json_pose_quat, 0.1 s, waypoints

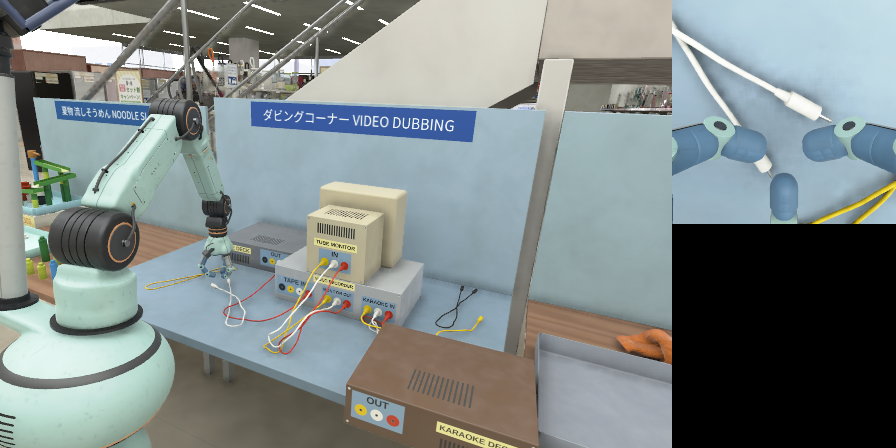R 476 135 35, 0 0 -100, 22 98 0, 25, tips 0 -20 132, 18 11 133, -18 10 132. Base. Camera -498 -753 622, 87 41 -29, 43 -90 4
{"arm": {"position": [0.476, 0.135, 0.035], "rotation": [0.002, -0.111, -0.994, 0.000], "gripper": 0.025, "thumb": [0.000, -0.020, 0.132], "index": [0.018, 0.011, 0.133], "middle": [-0.018, 0.010, 0.132]}, "base": [0.000, 0.000, 0.000]}

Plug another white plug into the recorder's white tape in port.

{"arm": {"position": [0.466, 0.135, 0.028], "rotation": [0.002, -0.052, -0.999, 0.000], "index": [0.018, 0.011, 0.132]}}
